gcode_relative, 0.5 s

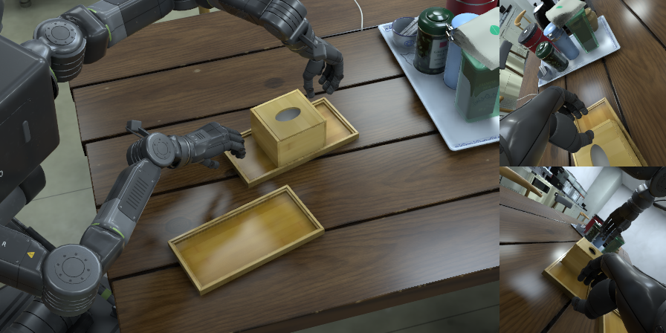R 348 326 815, 13 37 -92, 30 87 39, 30, tips 15 25 124, 21 69 126, 4 70 125, -12 70 122, -28 72 109. L 474 525 893, -4 -16 -99, -47 -87 16, 30, tips 15 -25 124, 21 -69 125, 4 -70 126, -12 -70 121, -28 -72 109. Camera 1062 -646 2077, -38 57 -73, 86 51 -5

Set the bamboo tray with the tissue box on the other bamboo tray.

T1 G91 G1 X-1.5 Y22.6 Z-14.7
T2 G91 G1 X22.5 Y65.5 Z-74.6 A-1.7 B-0.4 C0.2 S29.7
